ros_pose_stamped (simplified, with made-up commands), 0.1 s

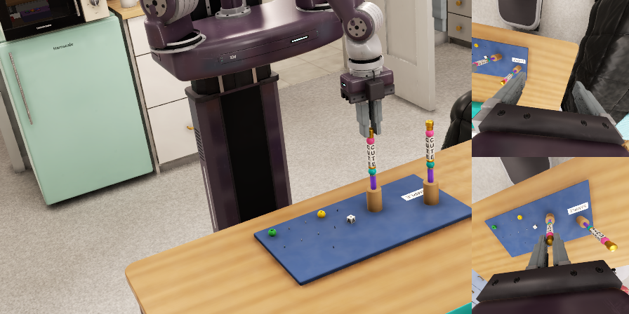R 410 80 201, 1 0 -100, 15 99 0, 15. L 343 364 350, 0 0 -100, 0 100 0, 94. Base. Camera 1473 -590 778, -85 30 -43, 39 91 -15
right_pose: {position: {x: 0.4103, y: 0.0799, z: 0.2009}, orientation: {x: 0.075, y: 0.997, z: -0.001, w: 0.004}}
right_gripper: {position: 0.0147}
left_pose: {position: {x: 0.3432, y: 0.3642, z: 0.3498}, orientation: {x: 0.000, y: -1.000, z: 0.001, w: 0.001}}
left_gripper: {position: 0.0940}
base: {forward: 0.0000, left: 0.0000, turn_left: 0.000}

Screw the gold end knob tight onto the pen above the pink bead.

right_pose: {position: {x: 0.4100, y: 0.0793, z: 0.2010}, orientation: {x: 0.209, y: 0.978, z: 0.002, w: 0.006}}
right_gripper: {position: 0.0094}
left_pose: {position: {x: 0.3433, y: 0.3644, z: 0.3497}, orientation: {x: 0.000, y: -1.000, z: 0.000, w: 0.001}}
base: {forward: -0.0001, left: 0.0000, turn_left: 0.000}
